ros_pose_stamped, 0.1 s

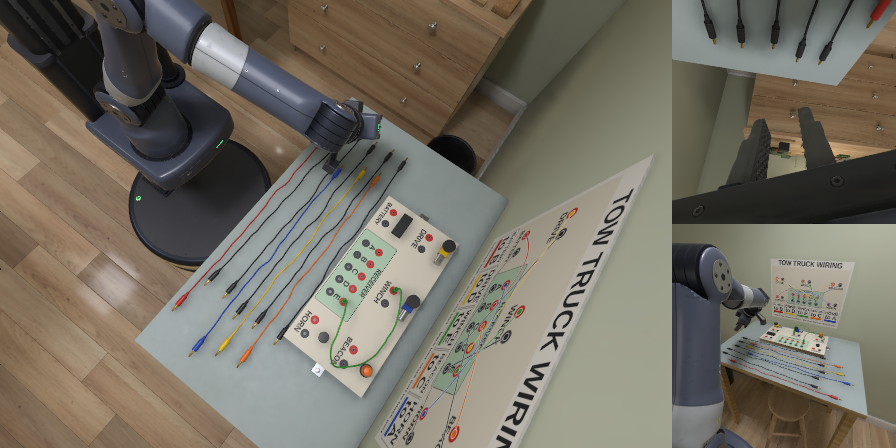R 525 253 163, -3 66 -75, -89 -36 -27, 28. Base. Camera 708 -175 831, -13 29 -95, 80 59 7
pose: {position: {x: 0.5248, y: 0.2534, z: 0.1632}, orientation: {x: -0.800, y: 0.488, z: 0.197, w: 0.290}}
gripper: {position: 0.0283}
base: {forward: 0.0000, left: 0.0000, turn_left: 0.000}

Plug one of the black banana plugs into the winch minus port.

pose: {position: {x: 0.5076, y: 0.2965, z: 0.1476}, orientation: {x: -0.737, y: 0.546, z: 0.250, w: 0.310}}
base: {forward: 0.0000, left: -0.0001, turn_left: 0.000}
